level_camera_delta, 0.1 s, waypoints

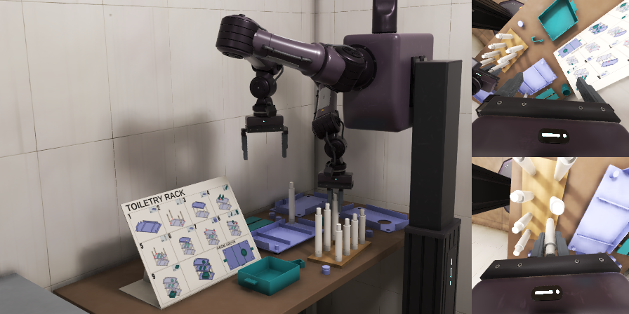R 319 543 1737, 0 100 0, -94 0 35, 21. L 81 333 1633, 1 100 0, -99 1 -12, 110. Base. Camera 685, -1 20 98, 100 3 0

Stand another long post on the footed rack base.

R495474521499501500479 L500500500501499499500 B501501500
